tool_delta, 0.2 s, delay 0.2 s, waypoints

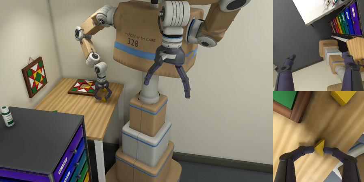R -210 825 1215, 0 100 0, 96 0 29, 21, tips 0 -19 131, 0 19 132. L 108 360 604, 0 100 0, -86 0 51, 126, tips 0 75 146, 0 -74 147. Base. Camera 840, 1 53 85, 100 -3 0

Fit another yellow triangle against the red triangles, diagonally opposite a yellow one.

R500500501500500499485t500502496i500493495 L500500500500500500500 B500500499
